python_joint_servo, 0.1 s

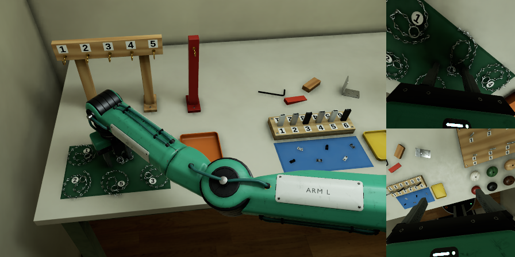R joints 116 13 -93 81 114 -97 69, 578 16 345, 0 0 -100, 0 -100 0, 110. L joints 35 73 -16 34 65 -89 -16, 388 922 16, 0 0 -100, 53 -85 0, 51. Torso joints 568. Camera -179 701 791, 66 0 -75, 1 -100 0
right.servo_j([2.020, 0.225, -1.617, 1.406, 1.996, -1.695, 1.197])
right.gripper.move(0.110)
left.servo_j([0.605, 1.272, -0.271, 0.590, 1.143, -1.554, -0.285])
left.gripper.move(0.051)
torso.move(0.568)

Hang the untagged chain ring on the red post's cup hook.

left.servo_j([0.581, 1.278, -0.262, 0.603, 1.156, -1.552, -0.279])
